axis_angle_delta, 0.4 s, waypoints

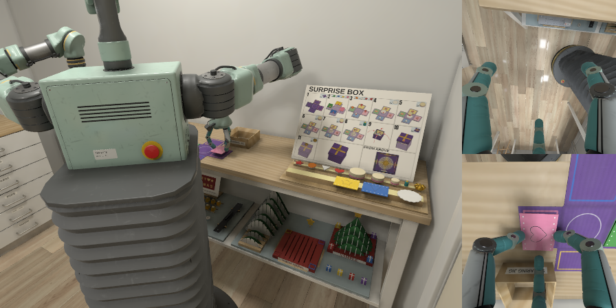R 427 -241 853, 3 -1 -100, 91 41 2, 52, tips 0 -35 146, 30 19 146, -28 16 146. L 439 266 1056, 0 0 -100, 0 -100 0, 142, tips 0 82 147, 71 -41 147, -71 -41 147. Base. Camera -653 -199 1342, 89 -6 -44, -9 -99 -4

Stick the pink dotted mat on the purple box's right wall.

right position: 0.2 0.3 -0.2; rotation: 0.26 -0.69 -0.67 0.8; gripper: 4.9; thumb: 0.0 0.2 0.0; index: -0.2 -0.3 0.0; middle: 0.0 0.0 0.0
left position: 0.0 0.0 0.0
base: 0.0 0.0 0.0
